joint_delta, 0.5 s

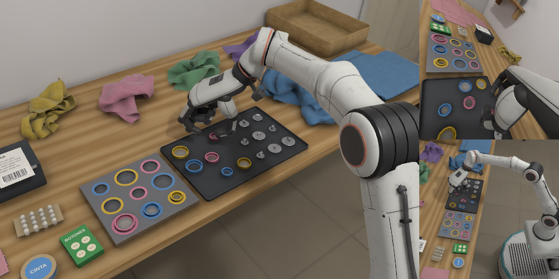R joints 32 31 74 17 76 -101, 685 -237 833, 0 1 -100, 83 55 1, 19, tips 25 38 155, 24 95 157, 9 62 105, -14 57 93, -30 55 84. Torso joints 284. Camera 138 383 1529, 50 -57 -65, -74 -67 2

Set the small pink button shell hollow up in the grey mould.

R525575404484534479501t500500500i500500500m500500500r500500500l501500500
